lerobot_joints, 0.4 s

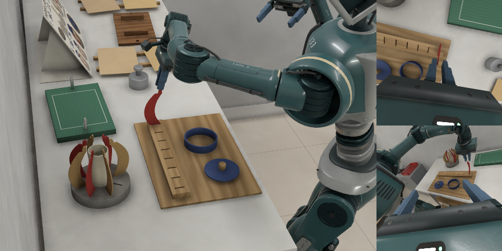R joints 19 34 22 129 -67 97 -14, 330 -193 347, 14 93 -34, 96 -21 -19, 110. L joints 95 17 -100 73 -97 86 102, 573 99 180, 17 17 -97, 71 -70 0, 14. Torso joints 465. Base. Camera -306 1463 1161, 40 -71 -57, -86 -51 3
{"right_j1.pos": 19.1, "right_j2.pos": 34.5, "right_j3.pos": 21.7, "right_j4.pos": 129.2, "right_j5.pos": -66.8, "right_j6.pos": 96.9, "right_j7.pos": -14.4, "right_grip.pos": 100, "left_j1.pos": 95.0, "left_j2.pos": 16.5, "left_j3.pos": -99.7, "left_j4.pos": 72.8, "left_j5.pos": -96.6, "left_j6.pos": 86.4, "left_j7.pos": 102.0, "left_grip.pos": 12, "t1.pos": 465.5, "forward.pos": 0.0, "left.pos": 0.0, "turn_left.pos": 0.0}

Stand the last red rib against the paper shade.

{"right_j1.pos": 19.1, "right_j2.pos": 34.5, "right_j3.pos": 21.6, "right_j4.pos": 129.2, "right_j5.pos": -66.8, "right_j6.pos": 96.9, "right_j7.pos": -14.4, "right_grip.pos": 100, "left_j1.pos": 92.7, "left_j2.pos": 16.4, "left_j3.pos": -100.8, "left_j4.pos": 71.8, "left_j5.pos": -98.3, "left_j6.pos": 83.9, "left_j7.pos": 101.9, "left_grip.pos": 19, "t1.pos": 465.4, "forward.pos": 0.0, "left.pos": 0.1, "turn_left.pos": 0.0}
